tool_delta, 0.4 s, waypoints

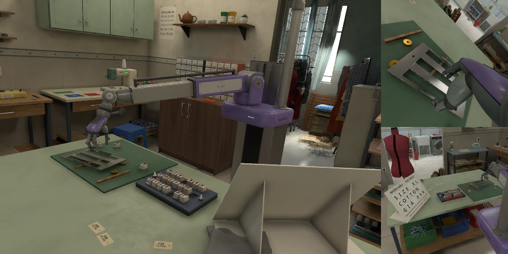R -387 449 1161, 11 99 10, -49 14 -86, 66, tips 15 7 122, 23 88 123, 6 88 123, -9 31 78, -19 32 70. Base. Camera 518, 2 27 96, 100 -8 0

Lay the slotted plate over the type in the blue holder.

R498505545494500500501t500500500i500500500m500499500r499500500l500500501 B500500500
